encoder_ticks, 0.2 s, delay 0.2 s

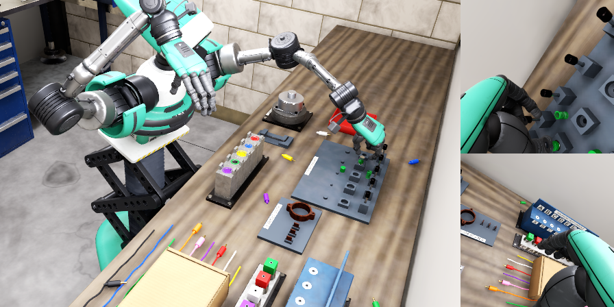R joints 153 58 -80 99 -81 109 -138, 430 -253 1239, 0 0 -100, 100 0 0, 96, tips 15 -12 123, 21 106 124, 4 106 125, -13 107 122, -28 104 102. L joints 129 24 -115 63 80 -75 39, 711 224 977, -10 34 -94, -99 -13 6, 15, tips 15 -26 125, 15 -68 125, 6 -44 74, -10 -41 66, -21 -39 59. Torso joints 153. Base. Camera 1051 -952 1744, -48 67 -57, 78 62 7
3786,2713,1140,3173,1131,3286,483,96,15,-12,123,21,106,124,4,106,125,-13,107,122,-28,104,102,3519,2325,739,2766,2959,1197,2491,15,15,-26,125,15,-68,125,6,-44,74,-10,-41,66,-21,-39,59,153,0,0,2048

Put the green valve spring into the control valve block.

3786,2713,1140,3173,1132,3286,483,96,15,-12,123,21,106,124,4,106,125,-13,107,122,-28,104,102,3434,2212,708,2586,2911,1164,2578,15,15,-26,125,15,-68,125,6,-44,75,-10,-41,66,-22,-39,59,153,0,0,2048
